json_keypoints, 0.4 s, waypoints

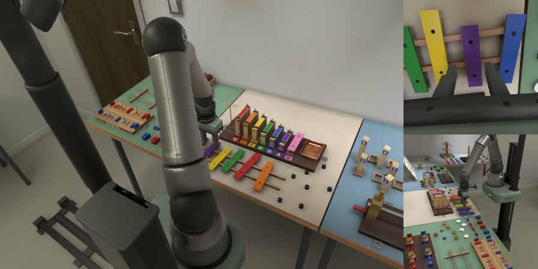R 417 215 57, 0 0 -100, 7 100 0, 42. Base. Camera -235 -284 810, 59 48 -65, 55 -83 -12
{"arm": {"points": [416.4, 215.4, 177.4, 414.6, 183.9, 57.5, 418.7, 246.1, 57.3]}, "base": [0.0, 0.0, 0.000]}

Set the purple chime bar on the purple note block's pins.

{"arm": {"points": [415.5, 218.3, 152.5, 414.2, 187.3, 32.4, 417.4, 249.5, 32.5]}, "base": [0.0, 0.1, 0.000]}
